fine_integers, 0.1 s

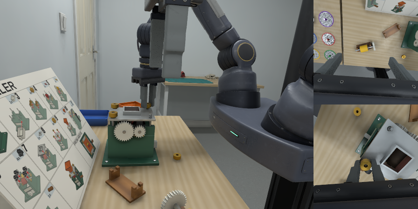R 409 -111 160, 0 0 -100, 80 61 0, 25. L 438 269 325, 0 0 -100, 0 -100 0, 110. Base. Camera 490 553 345, -16 -95 -27, -99 15 6
40909,-11098,16001,-13944,-28125,-51,2471,43817,26884,32501,31410,-6,-29,11000,0,0,0

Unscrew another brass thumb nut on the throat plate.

40870,-11143,16047,-14224,-28071,-75,3571,43843,26877,32482,31406,-6,-44,11000,-3,-3,0
